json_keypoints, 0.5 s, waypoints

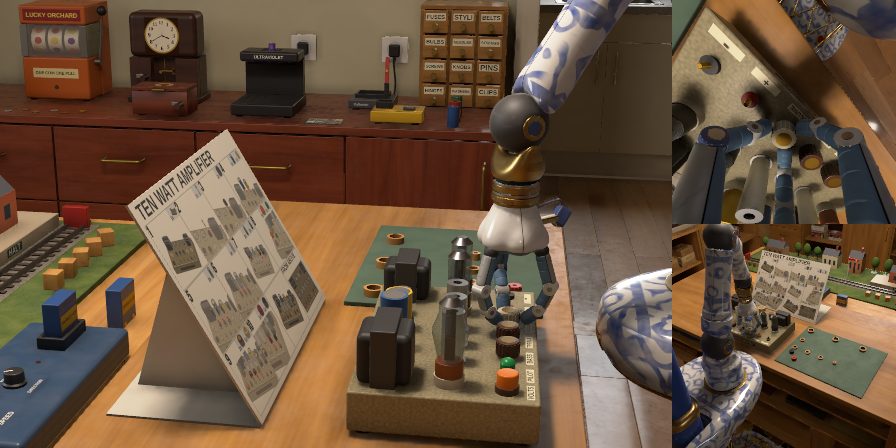R 352 129 78, 0 0 -100, -30 95 0, 31, tips 0 -24 145, 20 13 145, -20 12 145. Base. Camera 341 1435 594, 17 -94 -30, -98 -18 0
{"arm": {"points": [351.7, 128.3, 197.7, 359.8, 104.5, 77.6, 344.5, 153.2, 77.7], "thumb": [0.0, -24.1, 145.1], "index": [19.8, 12.8, 145.3], "middle": [-19.6, 12.0, 145.2]}, "base": [0.0, 0.0, 0.000]}

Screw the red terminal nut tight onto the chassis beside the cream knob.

{"arm": {"points": [326.7, 70.4, 229.6, 330.6, 48.2, 109.5, 324.9, 93.7, 109.6], "thumb": [0.0, -23.4, 146.1], "index": [20.3, 11.6, 146.3], "middle": [-20.1, 11.3, 146.1]}, "base": [-0.1, 0.0, 0.000]}
